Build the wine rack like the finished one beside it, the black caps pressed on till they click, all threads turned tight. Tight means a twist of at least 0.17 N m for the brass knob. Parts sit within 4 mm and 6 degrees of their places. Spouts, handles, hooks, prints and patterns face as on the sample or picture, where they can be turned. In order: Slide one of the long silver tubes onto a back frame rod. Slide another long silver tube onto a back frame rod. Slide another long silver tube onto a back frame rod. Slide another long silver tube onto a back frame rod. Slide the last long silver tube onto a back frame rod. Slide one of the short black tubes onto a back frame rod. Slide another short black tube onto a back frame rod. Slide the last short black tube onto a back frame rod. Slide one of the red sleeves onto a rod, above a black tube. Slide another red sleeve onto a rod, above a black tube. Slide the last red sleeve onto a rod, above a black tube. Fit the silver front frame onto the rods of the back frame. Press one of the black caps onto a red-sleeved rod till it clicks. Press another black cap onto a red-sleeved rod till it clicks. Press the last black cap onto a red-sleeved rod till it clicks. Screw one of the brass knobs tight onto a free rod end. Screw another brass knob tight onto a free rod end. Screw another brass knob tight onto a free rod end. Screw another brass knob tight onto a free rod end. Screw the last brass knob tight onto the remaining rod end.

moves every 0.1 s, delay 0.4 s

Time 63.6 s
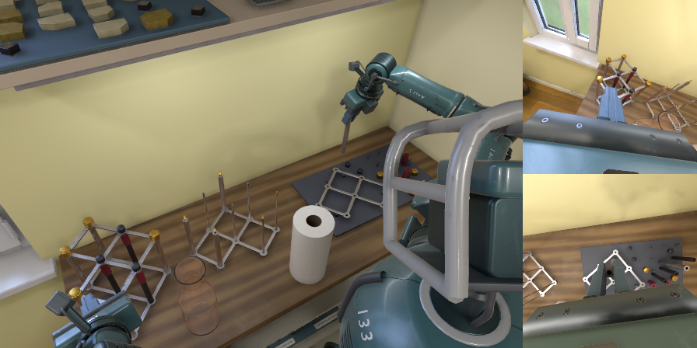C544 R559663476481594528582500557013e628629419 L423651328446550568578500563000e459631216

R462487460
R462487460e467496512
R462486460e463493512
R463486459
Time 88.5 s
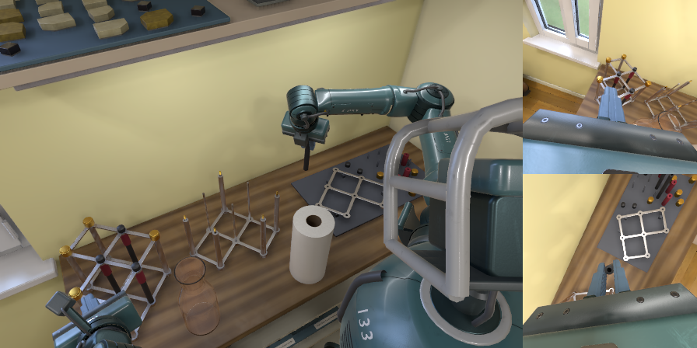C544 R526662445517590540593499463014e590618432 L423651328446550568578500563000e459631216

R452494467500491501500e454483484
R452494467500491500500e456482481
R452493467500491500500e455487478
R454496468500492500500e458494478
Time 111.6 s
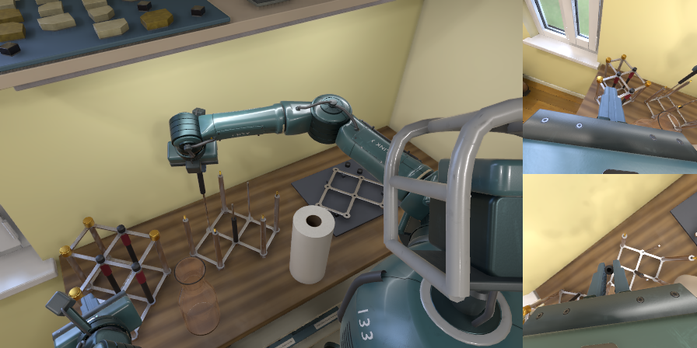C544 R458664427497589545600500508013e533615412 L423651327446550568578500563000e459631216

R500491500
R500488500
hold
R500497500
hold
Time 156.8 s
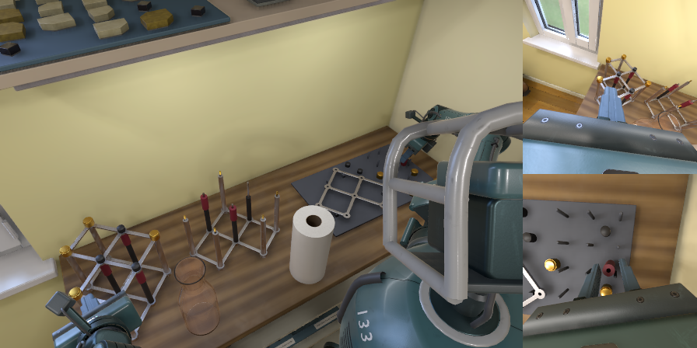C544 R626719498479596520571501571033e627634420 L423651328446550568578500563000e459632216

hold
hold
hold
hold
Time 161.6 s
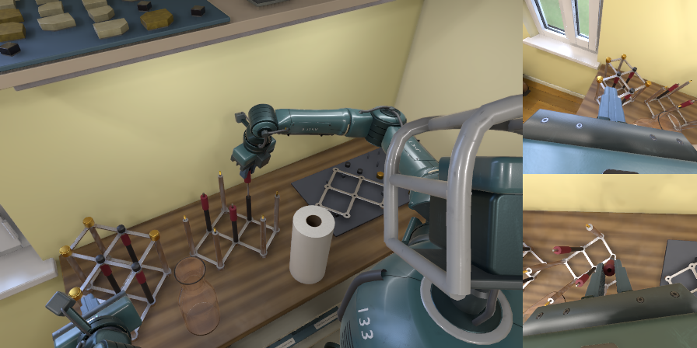C544 R488678435480596521571499570018e572635432 L423651328446550568578500562000e459631216

R500508500
R500517500
R500527500
R500528500
R500523500
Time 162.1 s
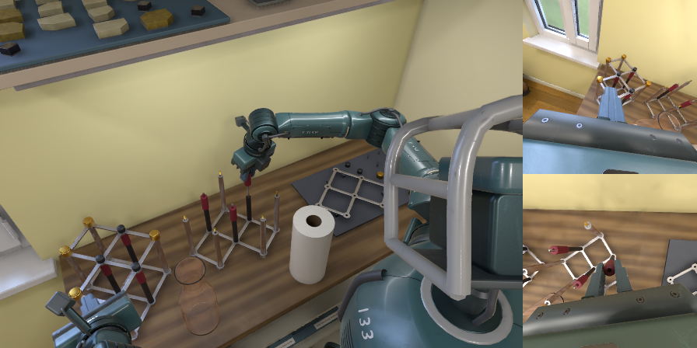C544 R488680435480596521571499570018e572636432 L423651328446550568578500563000e459631216

R500515500
R500507500
hold
hold
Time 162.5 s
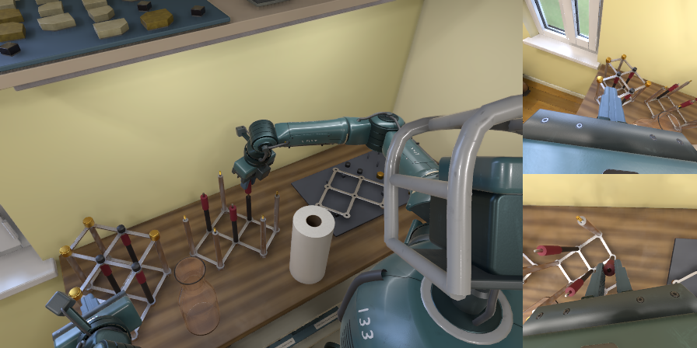C544 R488690435480596521571499570018e573640432 L423651328446550568578500563000e459631216

R500500500500500500516
hold
hold
hold
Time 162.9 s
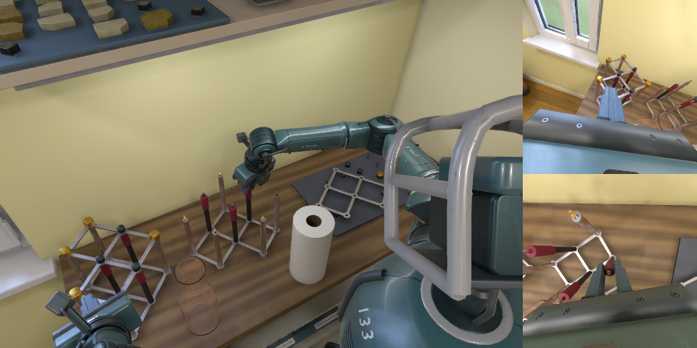C544 R488693435480596521571499570018e573641432 L423651328446550568578500563000e459631216

hold
hold
hold
hold
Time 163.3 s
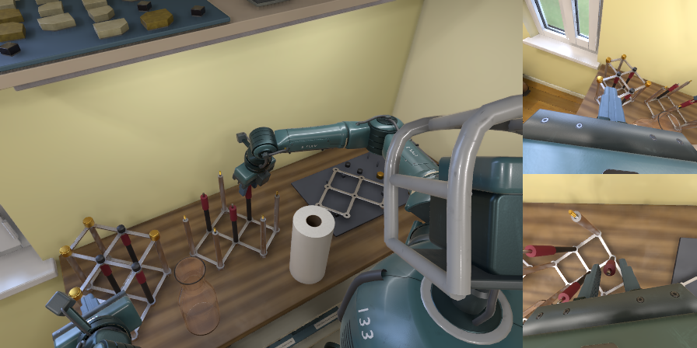C544 R488693435480596521571499570034e573641432 L423651328446550568578500563000e459631216

R500487500500500499518
R502473500
R511462503499501499500
R523465506498503499500
R536483510497506498500
R547505512496507497500
R552520514496508496500
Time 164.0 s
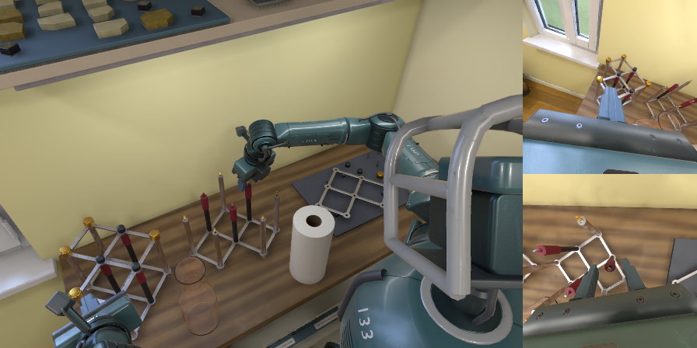C544 R489686435481596521571499570047e573639432 L423651328446550568578500563000e459631216

R552524514496508496500
R550525514496508496500
R550525514495508497500
R550525514495508497500
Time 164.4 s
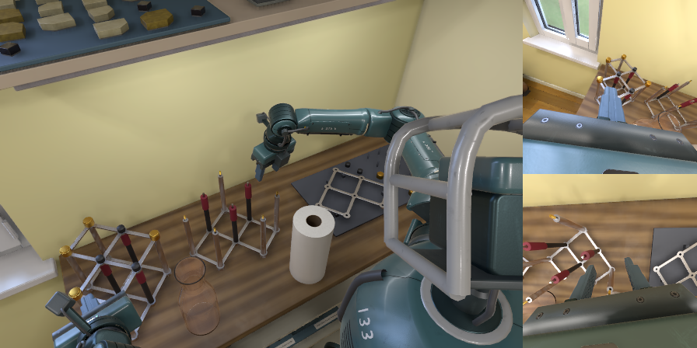C544 R508682440486597518578500563052e589636433 L423651328446550568578500562000e459631216

R550525513495507497500
R549525513496507497500
R550525513496508497500
R550524513495508497500
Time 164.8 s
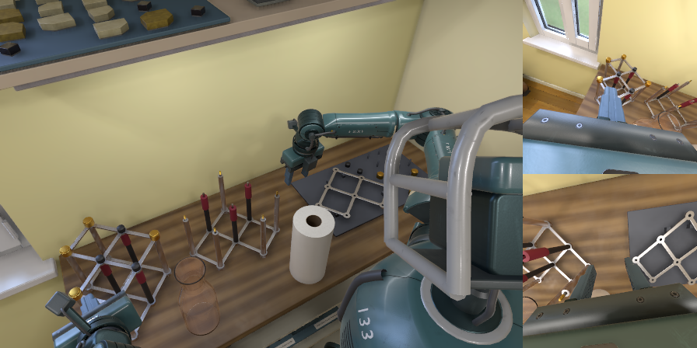C544 R529693445492599512585500553052e607635430 L423651328446550568578500562000e459631216

R549524513495508498500
R549525513495508498500
R549524513496507498500
R541520511496506498500
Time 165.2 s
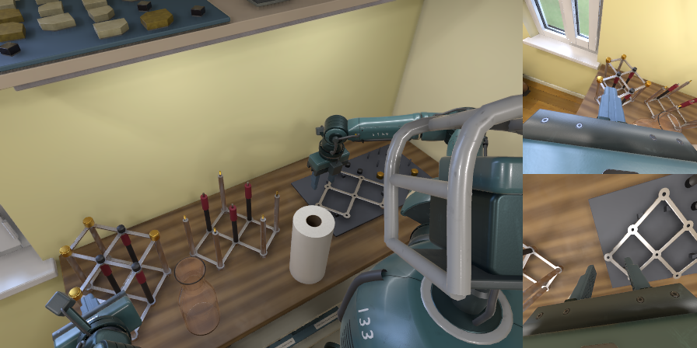C544 R547702449497600507589500545052e618632426 L423651328446550568578500562000e459631216

R529514508497504498500e510499495
R514507504499502499500
R505502501500501500500
hold
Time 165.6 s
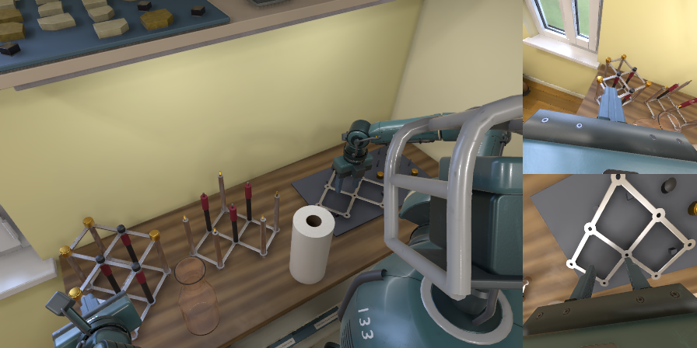C544 R567711453499600501594500535052e627627421 L423651328446550568578500562000e459631216

hold
R501505501
R502511503500500499500
R502518503
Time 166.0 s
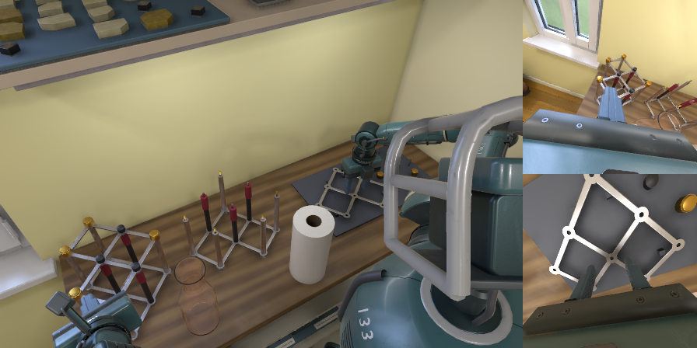C544 R573714454500600499595500532052e629627419 L423651327446550568578500563000e459631216

R501521502
R500518500
R501512500
R500506500
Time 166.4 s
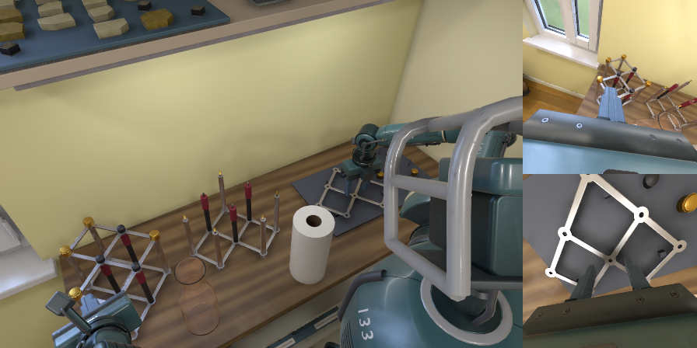C544 R574718455501600498595500532052e628628420 L423651328446550568578500563000e459631216

hold
hold
hold
R500499500500501500470
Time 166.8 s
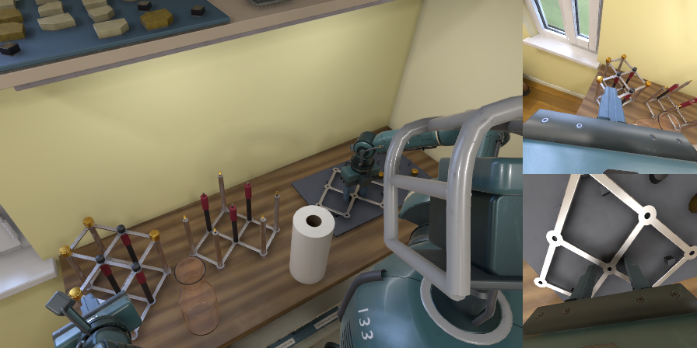C544 R574724455501600499595500532052e626629421 L423651328446550568578500562000e459631216

hold
hold
hold
hold
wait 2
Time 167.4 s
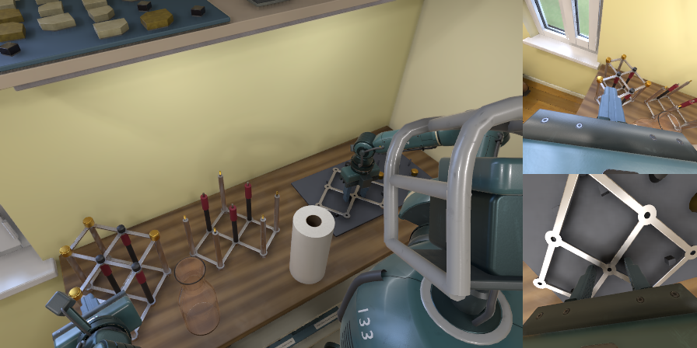C544 R574724455501600499595499531052e626629421 L423651328446550568578500563000e459631216

hold
hold
hold
hold
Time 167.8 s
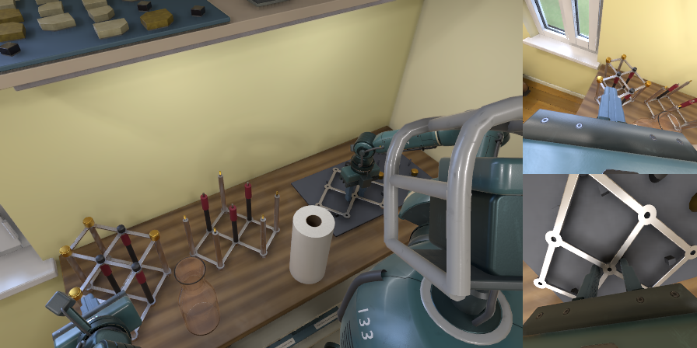C544 R574723455501600499595500531032e626629421 L423651328446550568578500563000e459631216

hold
R497487499
R493473496
R484460492
R476455489
R469455486
R465457484
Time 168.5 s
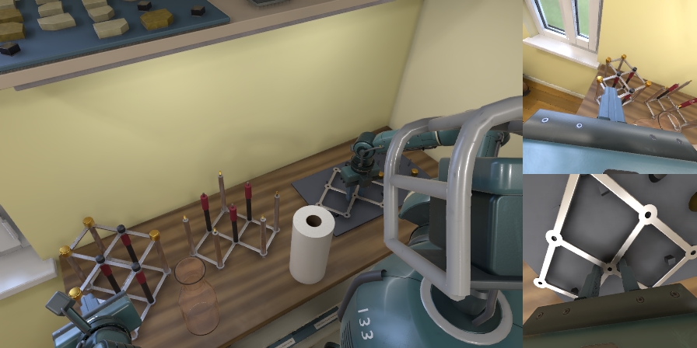C544 R573720455501600499595500531032e627628420 L423651328446550568578500563000e459631216

R464459482
R464460482
R462462482
R460465481
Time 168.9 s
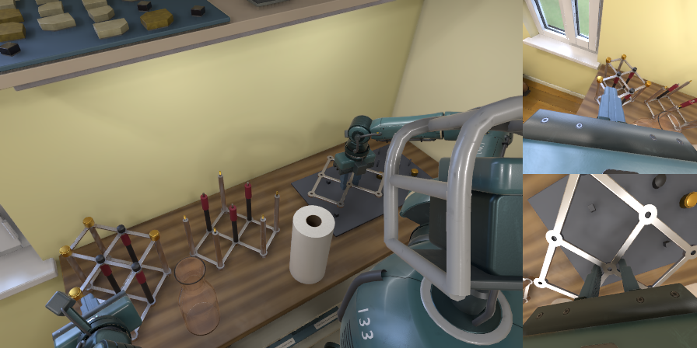C544 R563703450501600499595499531032e626628421 L423651328446550568578500563000e459631216

R457469480
R455472479e459504515
R453477478e455504512
R452480477e451503510
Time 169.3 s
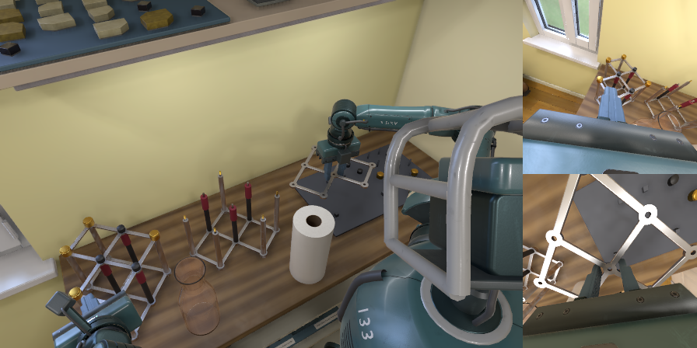C544 R547687444501600499595499531032e617631426 L423651328446550568578500563000e459631216

R452486476e450502507
R450487476e446501503
R450488475
R450490476
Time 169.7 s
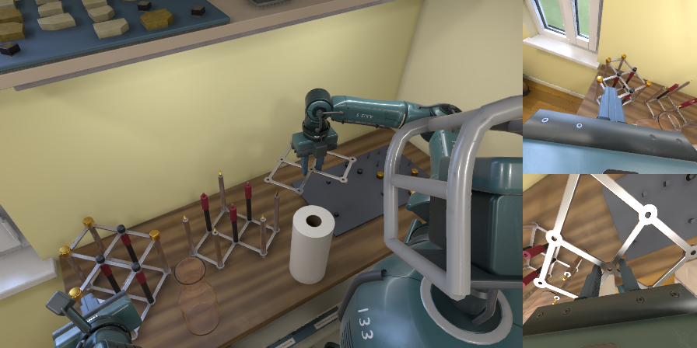C544 R528676435501600499595499531032e598633432 L423651328446550568578500563000e459631216

R450497476
R450504476
R452513477
R456519479
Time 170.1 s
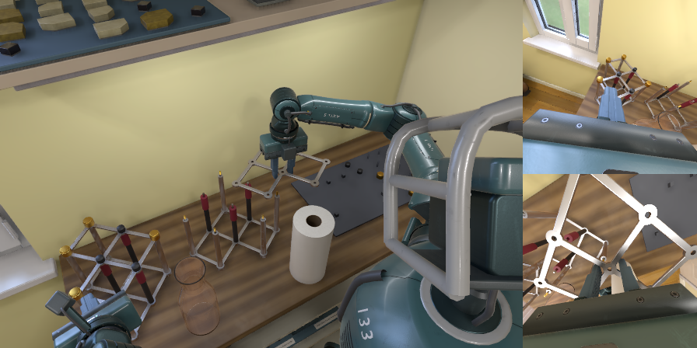C544 R507671426502600499595499531032e576633433 L423651328446550568578500563000e459631216

R467523484
R479521490
R491513497
hold
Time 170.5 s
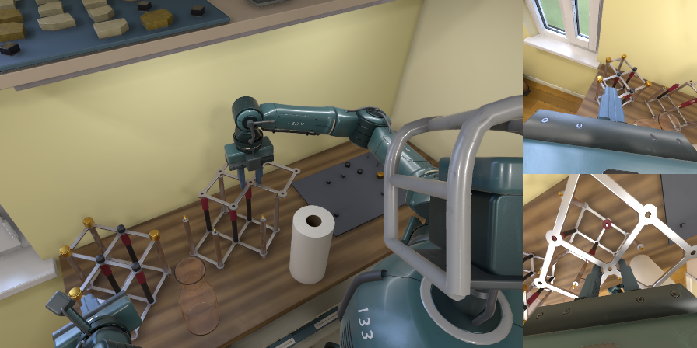C544 R487674417502600499595499532032e555635427 L423651328446550568578500563000e459631216

R500500500
hold
R500500500
R500505501501499500500
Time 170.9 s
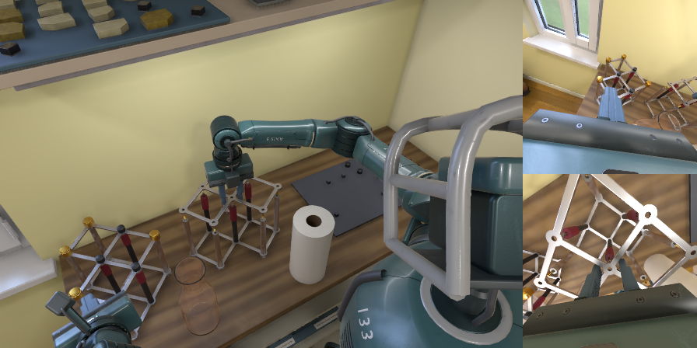C544 R479681414501600499595499531032e551637425 L423651328446550568578500563000e459631216

R500510501
R500510500
R500508500
R500506500
R500506500
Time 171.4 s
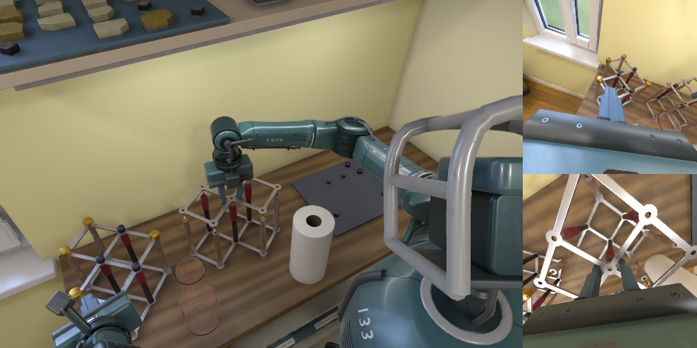C544 R479682414501600500595499532032e551638425 L423651328446550568578500562000e459631216

hold
hold
hold
R501503500
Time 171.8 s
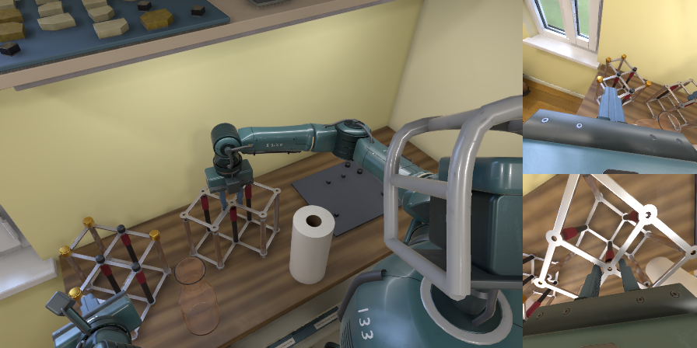C544 R479686414501600500595499532032e551639425 L423651328446550568578500563000e459631216

R501506500
R501507500
R500505500
hold
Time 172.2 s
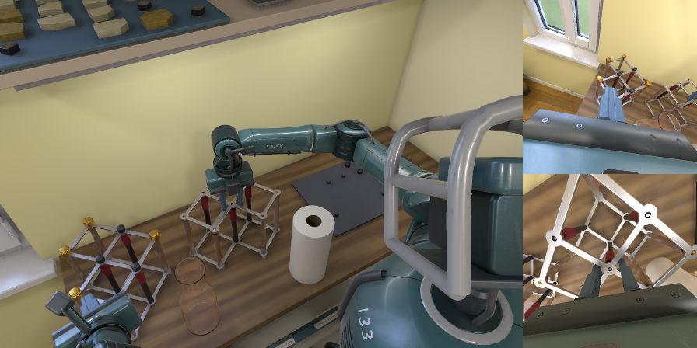C544 R479686414501600500595499532032e551640425 L423651328446550568578500563000e459631216

hold
hold
R502500498
R504500494
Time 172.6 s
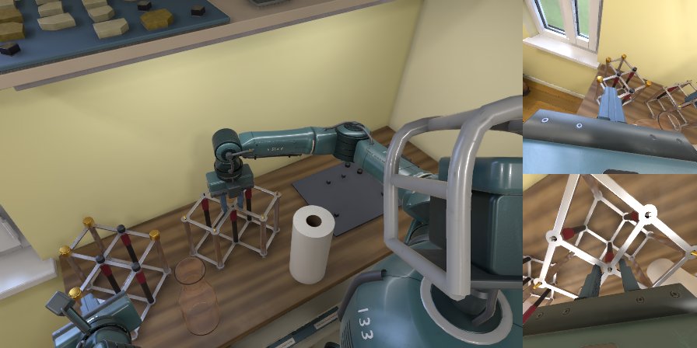C544 R479689414501600500595499532032e551641425 L423651328446550568578500563000e459631216

R507500490500500500500
R509500485
R509500484
R508500486
R507500489
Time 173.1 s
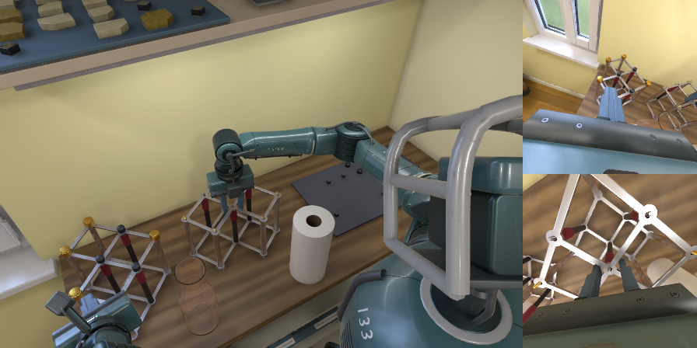C544 R479689414501600500595499532032e552641425 L423651328446550568578500563000e459631216

R505500491
R503500494
hold
hold
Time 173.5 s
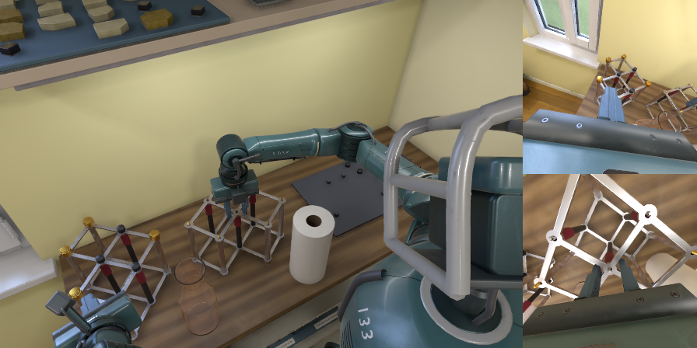C544 R483689408501600500595499532032e554642426 L423651328446550568578500562000e459631216

R501500498499500500516
hold
hold
hold
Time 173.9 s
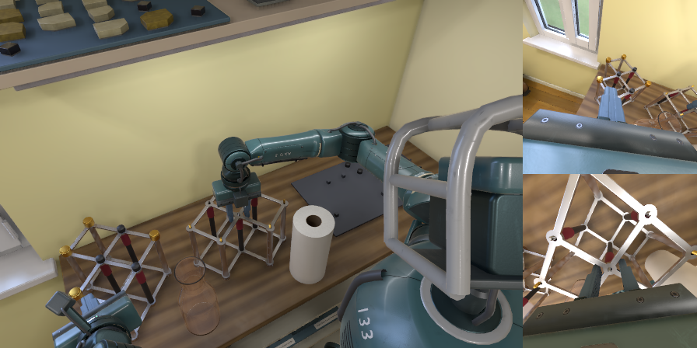C544 R483689407501600500595499532032e554642426 L423651328446550568578500563000e459631216

hold
hold
hold
R500494500
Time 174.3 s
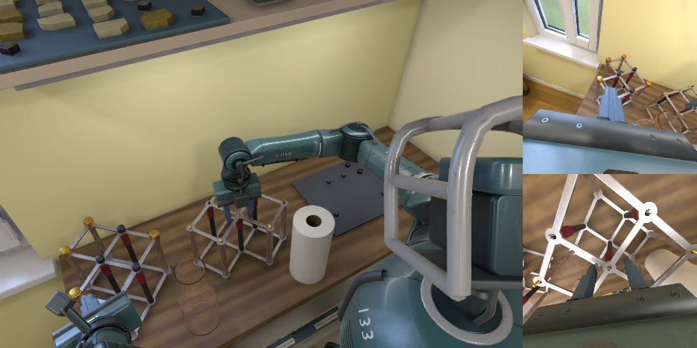C544 R483689406501600499595499532048e554642426 L423651328446550568578500563000e459631216

R500486500
R500481500
R500481500
R500487500
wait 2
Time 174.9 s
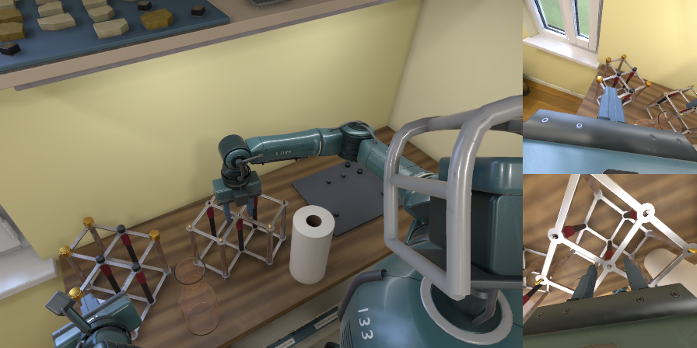C544 R484685406501600499595499532048e554640426 L423651328446550568578500563000e459631216

hold
R507493508501500500485
R516488518
R528489531502501500500
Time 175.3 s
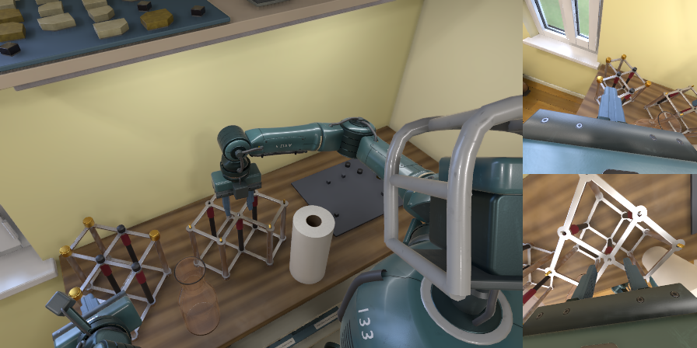C544 R484681406501600499595499532048e554639426 L423651328446550568578500563000e459631216

R536497539502501501500
R540501543502501501500
R540503543
R539508543502500500500
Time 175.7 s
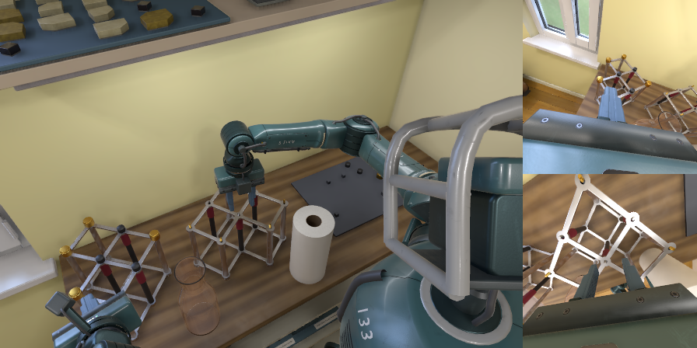C544 R488678411501600500595499532034e560637429 L423651328446550568578500562000e459631216

R539515542502501500500
R539520541502501500500
R539520542502501500500
R538520541502501501500
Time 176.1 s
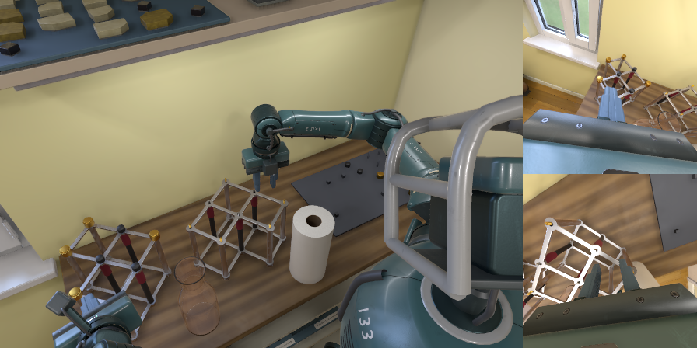C544 R505678427500600503595500531033e580637433 L423651328446550568578500562000e459631216

R537520541503501501500
R538520541
R538520541502500500500
R538520541502501500500
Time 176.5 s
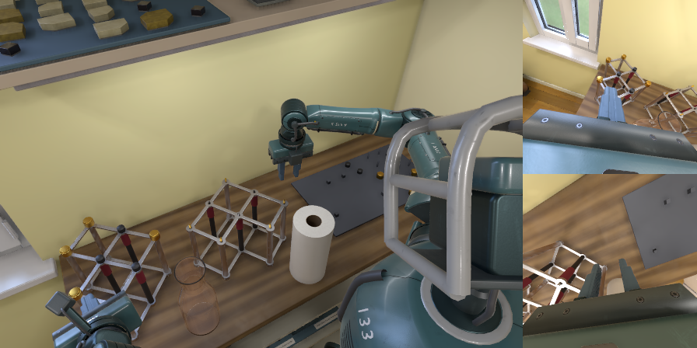C544 R522686444499600505596499530033e598636432 L423651328446550568578500562000e459631216

R538520541502501501500
R538519541502501501500
R538520541503501500500
R538520540
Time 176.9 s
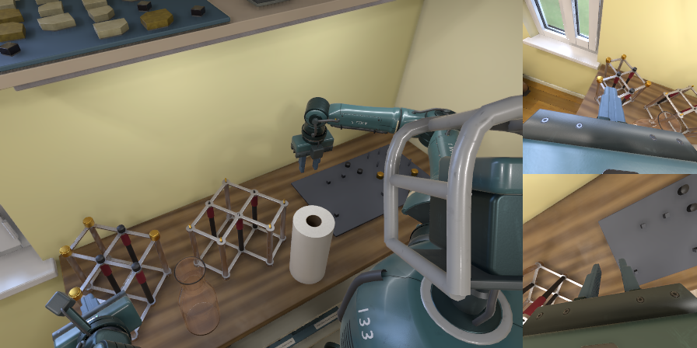C544 R538694460499600508596499529033e609635429 L423651328446550568578500562000e459631216

R539520541502501500500
R538520541502501501500
R537520539503501501500
R530516532
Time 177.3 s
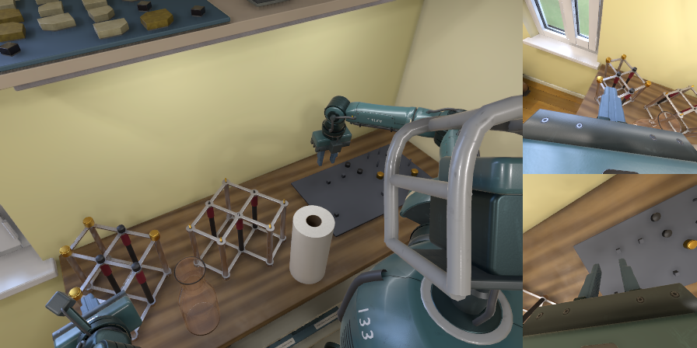C544 R554703477498599511596499527033e614634427 L423651328446550568578500562000e459631216

R522511523
R511506512501500500500
hold
R500500500
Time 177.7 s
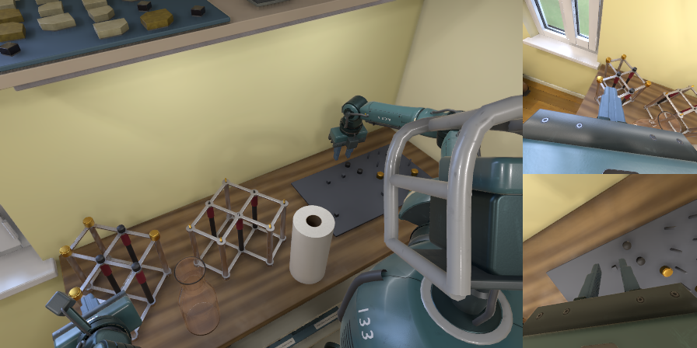C544 R570711493497599514597499526033e613636427 L423651328446550568578500562000e459631216

hold
R500501500
R501506500
R503513499
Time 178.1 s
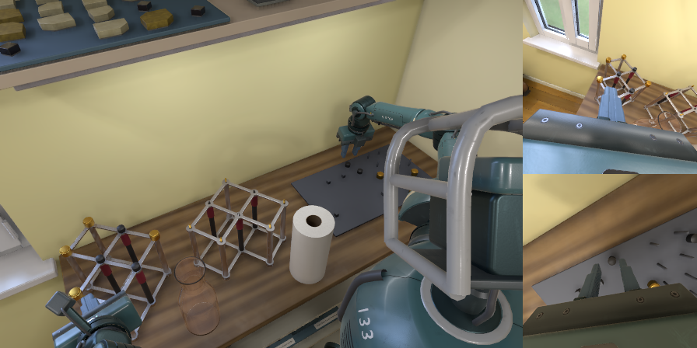C544 R575713497497599515596499526033e612637428 L423651327446550568578500563000e459631216

R503520499
R501524499
R500521500500501500500
R499514500
R500506500
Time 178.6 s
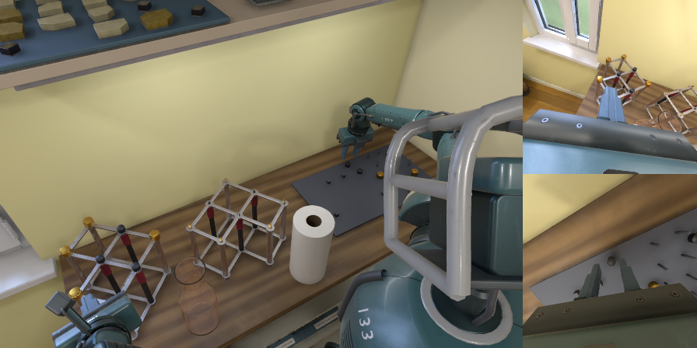C544 R575716497497599515597499526033e612638428 L423651328446550568578500562000e459631216

hold
R500500500
hold
R500500500500500500467
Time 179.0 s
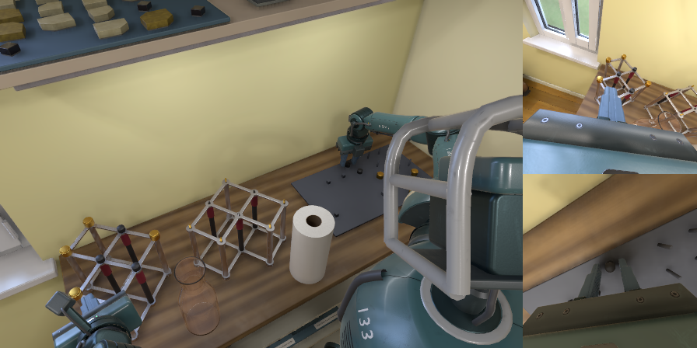C544 R576724497497599515597499525033e610641428 L423651328446550568578500562000e459631216

hold
R500500500
hold
hold
hold
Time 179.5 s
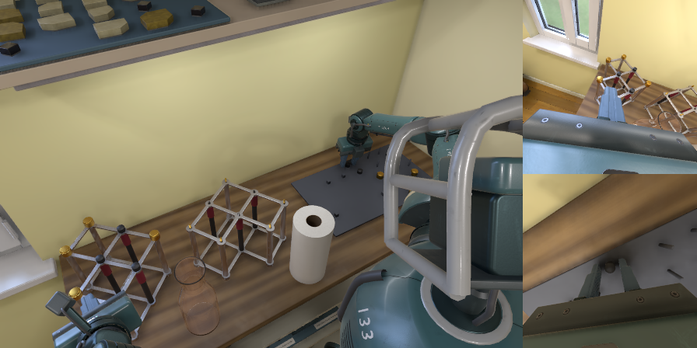C544 R576724497497599515597499525025e610641428 L423651328446550568578500563000e459631216

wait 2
R496488496
R490476490
R480469479
R471470470
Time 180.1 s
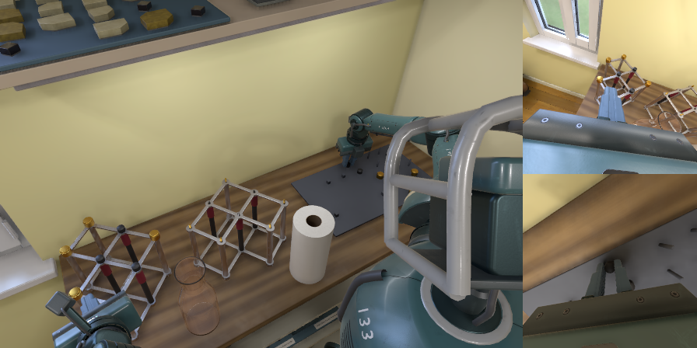C544 R576724497497599515597499525017e610641428 L423651328446550568578500563000e459631216

R465473465
R464477463
R463480462
R463480461499500501500
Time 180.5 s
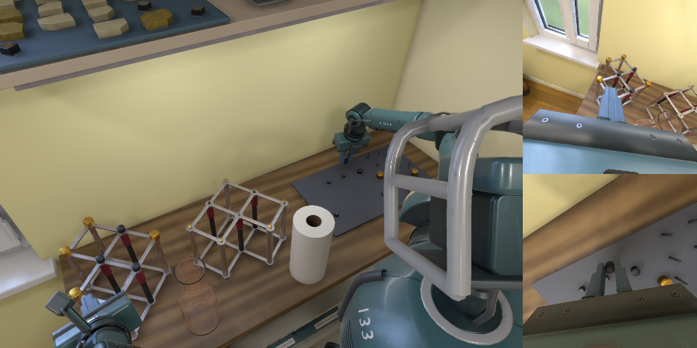C544 R568713489498599515597499525017e615635427 L423651328446550568578500563000e459631216

R463480461
R463480461
R463480462
R463480462
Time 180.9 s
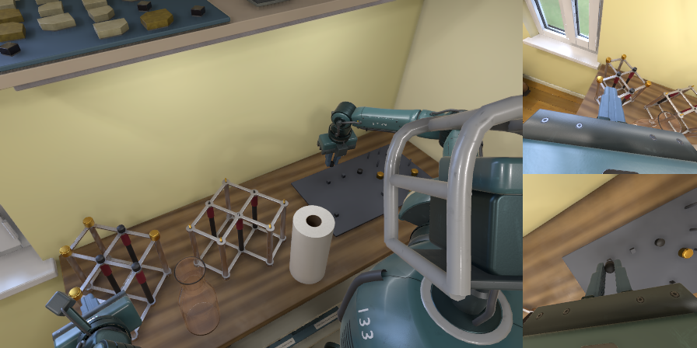C544 R552704474497599515597499525017e615634427 L423651328446550568578500563000e459631216

R462480462
R462480461e471504507
R463480461
R464480462
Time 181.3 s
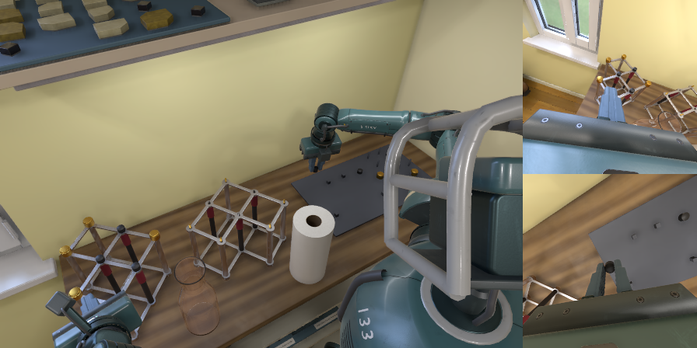C544 R536696459497599515597499525017e609636429 L423651328446550568578500563000e459631216

R463481461
R463481461
R462481460
R463482461
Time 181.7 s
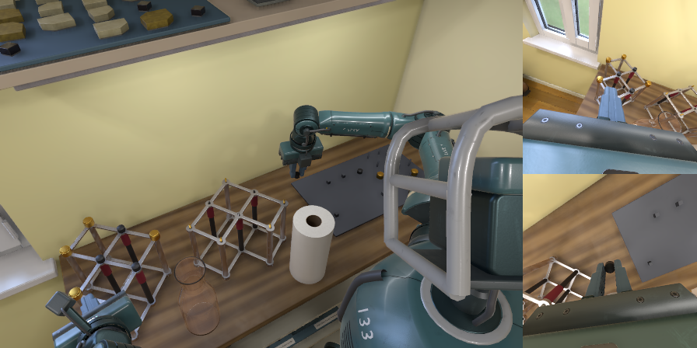C544 R522688445497599515597499525017e600638431 L423651328446550568578500563000e459631216

R462486461
R461491459
R461494459e452491488
R463497461e455488486
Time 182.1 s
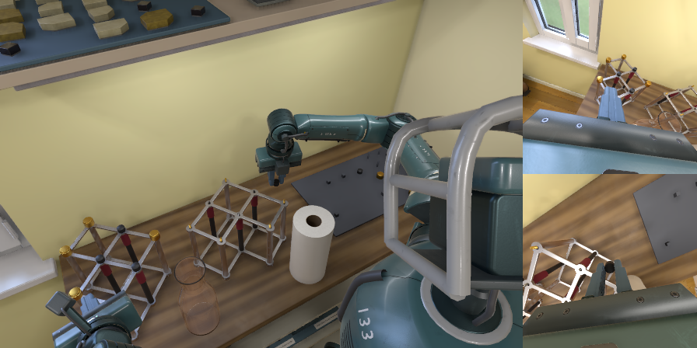C544 R504679428497599515597499525017e578640432 L423651328446550568578500563000e459631216

R472503471
R483511482
R493510493
hold
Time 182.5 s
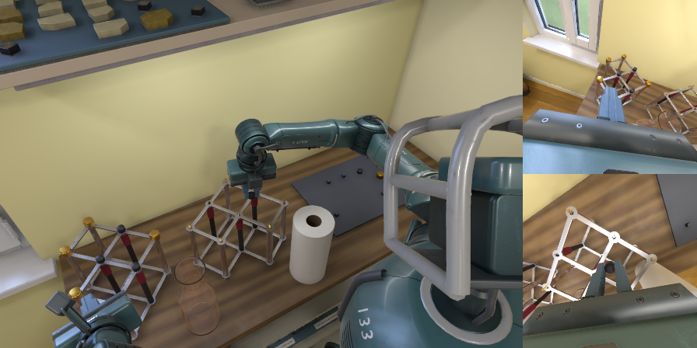C544 R488676412497599515597499525017e558637428 L423651328446550568578500563000e459631216

hold
hold
R500504501
R500509501
